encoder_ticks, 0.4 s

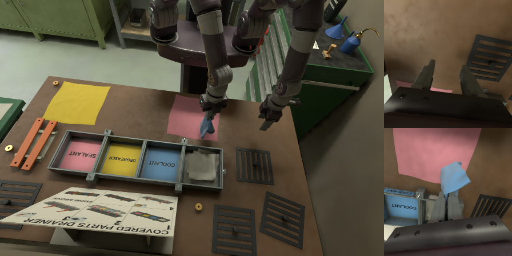R joints -35 29 25 87 0 37 14, 409 54 156, 1 1 -100, -35 94 0, 8. L joints 18 23 29 107 0 22 -108, 384 297 124, 0 0 -100, 100 0 0, 54. Torso joints 807. Base. Camera 889 -33 812, -53 2 -85, -9 99 8
1652,2381,2337,3042,2049,2474,2209,8,2256,2307,2378,3260,2048,2295,816,54,807,0,0,2048

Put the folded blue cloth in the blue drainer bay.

1699,2332,2362,3103,2048,2440,2003,8,2256,2307,2378,3260,2048,2294,817,54,807,0,0,2048
